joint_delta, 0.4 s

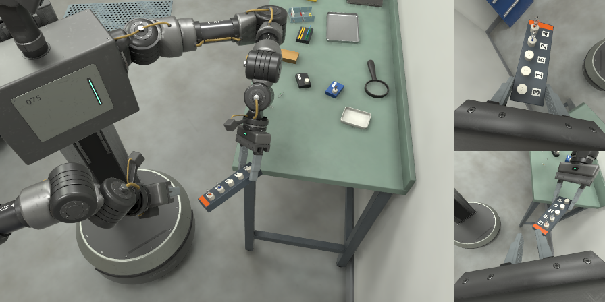R joints 100 8 -83 88 -61 27 -148, 477 105 1031, -24 59 -77, 55 74 39, 26. L joints 69 74 -59 125 -60 0 -141, 495 323 946, 44 -50 -75, -85 4 -53, 60. Torso joints 661. Camera 938 11 1811, -50 29 -81, 55 83 -5

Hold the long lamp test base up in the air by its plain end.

R481432458452529469441500 L548422485500469472478490 T499
